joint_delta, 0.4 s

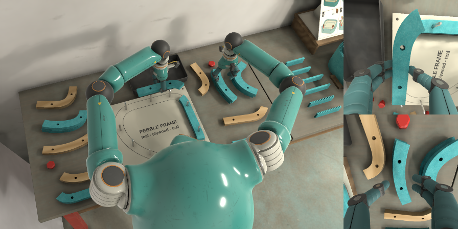R joints 68 62 -51 82 -101 91 -66, 537 -332 83, 0 -1 -100, 13 -99 1, 48, tips 0 -33 146, 12 32 147, -12 32 147. L joints 98 22 -76 64 -91 86 -113, 533 -30 114, 0 0 -100, -100 -9 0, 29, tips 0 23 145, 12 -23 146, -12 -23 146. Torso joints 471. Base. Camera -306 185 1325, 49 -16 -86, -25 -97 4

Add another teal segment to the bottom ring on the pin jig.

R500499499498499500499501t500500500i500500500m500501500 L499500500499500499499485t500487496i500509498m500509498 B497500501
